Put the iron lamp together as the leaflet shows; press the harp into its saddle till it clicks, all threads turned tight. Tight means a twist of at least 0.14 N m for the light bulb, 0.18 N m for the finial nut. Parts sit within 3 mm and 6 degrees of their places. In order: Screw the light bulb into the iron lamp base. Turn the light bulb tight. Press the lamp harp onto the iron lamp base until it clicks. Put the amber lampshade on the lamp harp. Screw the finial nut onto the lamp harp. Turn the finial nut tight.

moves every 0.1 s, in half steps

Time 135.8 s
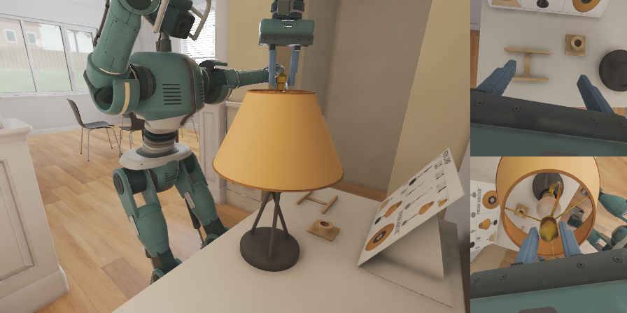C518 R527504394500600500401500490034e452458386 L569565461539582458427500431100e547497555

R500500500500390497500
R500500500500392497500
R500500500500390497500
R500500500499390498500
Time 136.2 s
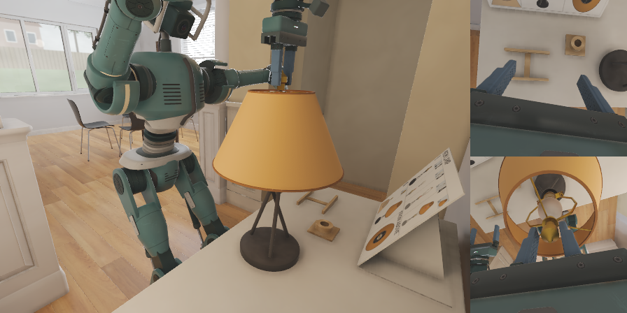C518 R527504394500600500440500420034e453461383 L569565461539582458427500431100e547497555

R500500500499390498500
R500500500500390497500
R499500498500390497500e503512490
R499500498502390499500
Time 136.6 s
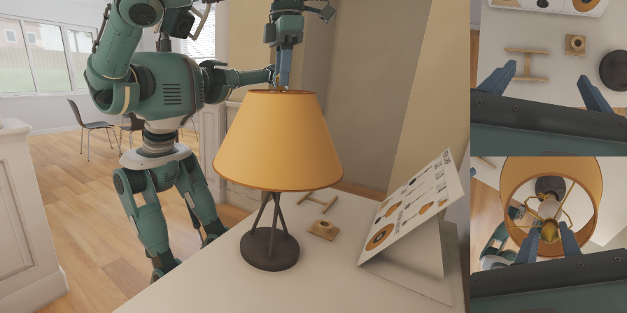C518 R527504393500600500516500401034e454465381 L569565461539582458427500431100e547497555

R500500500500390497500
R500500500500390497500
R500500500499390498500e505510497
R502500499499390498500
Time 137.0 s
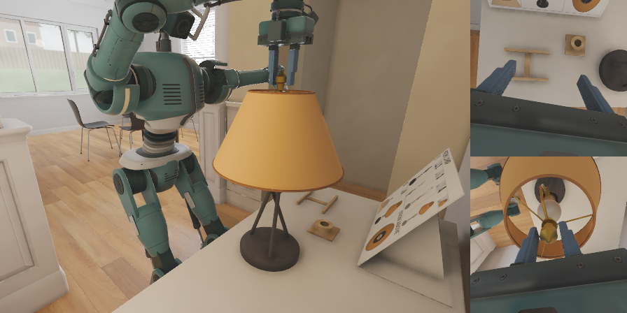C518 R527504393500600500584500445034e455468380 L569565461539582458427500431100e547497555

R500500500500390497500
R500500500502392499500
R500500500500390500500
R501500502499390498500e503508498
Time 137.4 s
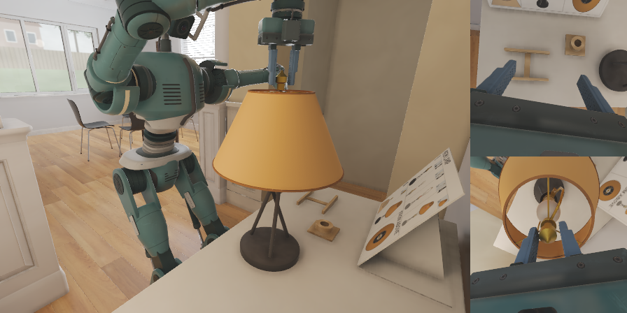C518 R527504393500600500597500523034e456471378 L569565461539582458427500431100e547497555

R500500500500390497500
R499500498500390497500
R500502500500388497500e498498501
R501500502500390500500
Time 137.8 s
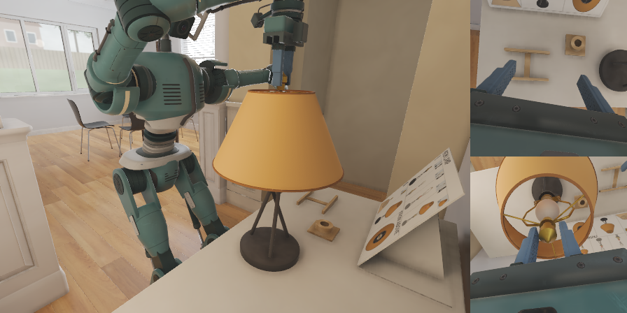C518 R527504393500600500549500587034e456472378 L569565461539582458427500431100e547497555

R500498500499398498500
R500500500500436500500
R499500498500478500500
hold
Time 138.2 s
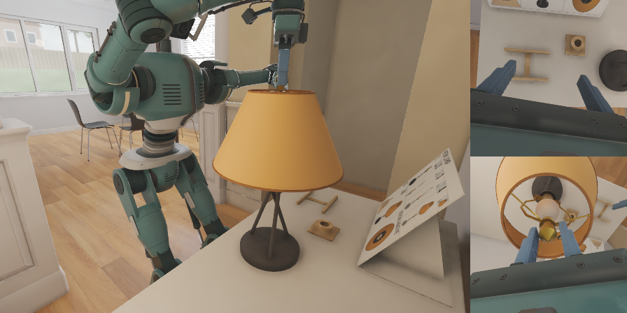C518 R527504393500600500513500599034e457473378 L569565461539582458427500431100e547497555

hold
R500502500500546500485e496488501
R500502500501590502500
R500500500501608502500
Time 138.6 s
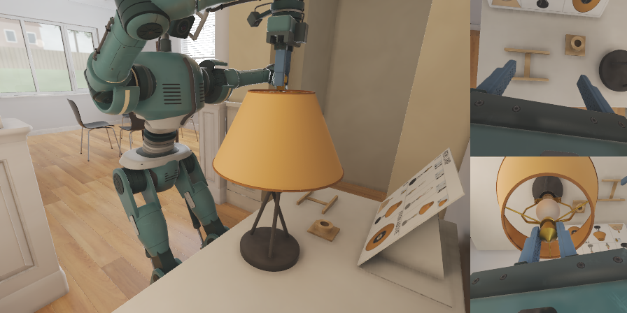C518 R527504393500600500552500585025e456471378 L569565461539582458427500431100e547497555

R500500503500608503500
R500500503500610503500
R501500504500610503493
R501500504501610502504e494482509
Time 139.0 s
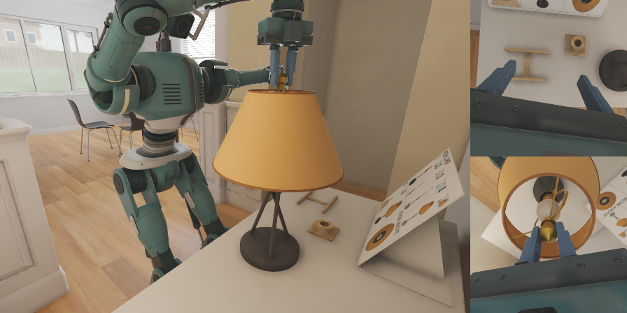C518 R527504393500600500598500520025e455469379 L569565461539582458427500431100e547497555

R501500504501612502500
R501500504500612503500
R502500503500610503500
R503500505500608503500
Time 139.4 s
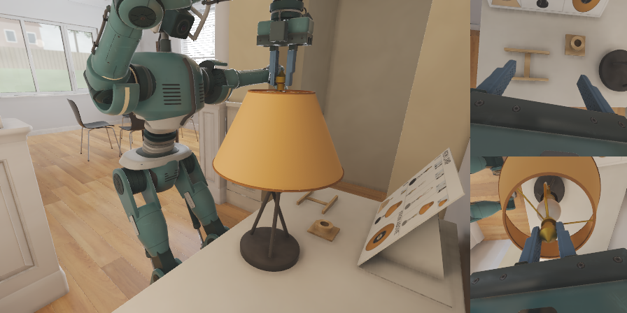C518 R527504393500600499581499441025e454466380 L569564461539582458427500431100e547497555

R503500505501610502500
R503500505501610502500e496482512
R502500503502610503500
R503500505502610503500
